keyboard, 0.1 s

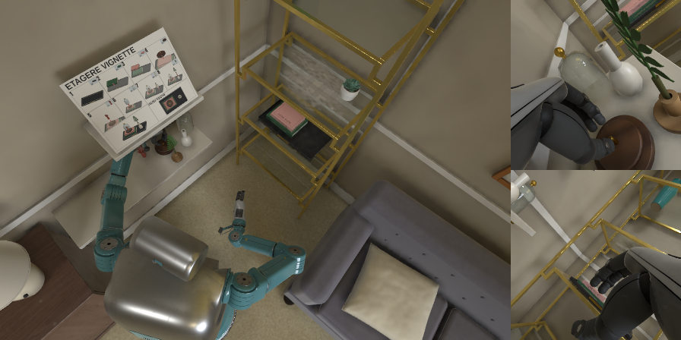R -3 1382 516, 9 68 72, 8 -73 68, 53, tips 15 13 124, 21 80 125, 4 81 125. L -422 1302 803, 10 99 4, -56 8 -83, 22, tips 15 -28 124, 21 -65 125, 4 -65 125. Base. Camera 2169, 5 89 44, 100 -5 0

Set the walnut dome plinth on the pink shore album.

L> f7
